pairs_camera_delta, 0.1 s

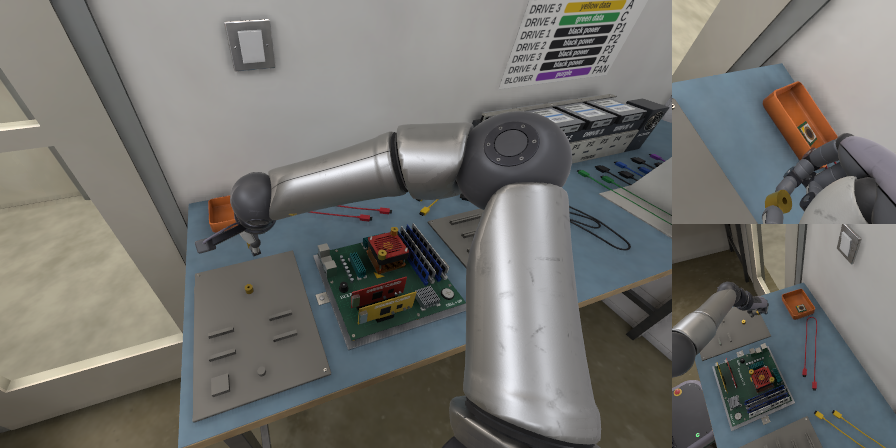R -161 44 582, 0 74 67, -46 -59 66, 4, tips 15 27 90, 16 49 92, 6 38 54, -8 35 49. Base. Head -30 42. Camera 475, 0 -74 -67

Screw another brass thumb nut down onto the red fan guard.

position x=+39 y=-24 z=-24 rotation rx=-0.1 ry=-0.8 rz=-0.7 grip=-4 thumb thumb_x=+0 thumb_y=+4 thumb_z=-1 index index_x=+1 index_y=-4 index_z=-2 middle middle_x=+0 middle_y=+0 middle_z=+0 ring ring_x=+0 ring_y=+1 ring_z=-1 | base forward=+0 left=+0 turn_left=+0.0 | head pan=-0.1 tilt=+0.0
